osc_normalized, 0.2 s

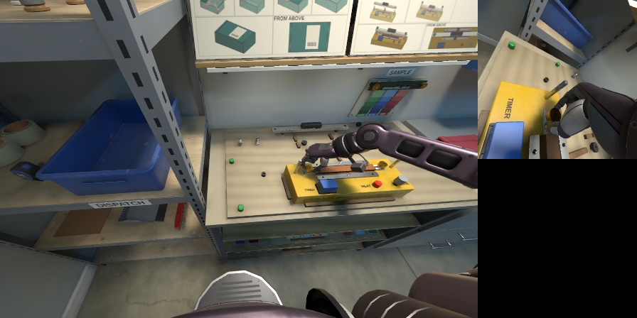R 452 -278 105, 0 -1 -100, 56 83 0, 14, tips 14 22 105, 13 60 106, 5 37 58, -8 34 52, -18 35 47. Base. Camera 129 -9 543, 66 -4 -75, -7 -100 0

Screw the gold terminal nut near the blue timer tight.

[0.000, 0.000, 0.000, 0.000, 0.000, 0.000, 0.65, -0.064, 0.021, 0.000, 0.063, -0.012, 0.000, 0.000, 0.000, 0.000, 0.000, 0.000, 0.000, 0.000, 0.000, 0.000, 0.000, 0.000, 0.000]
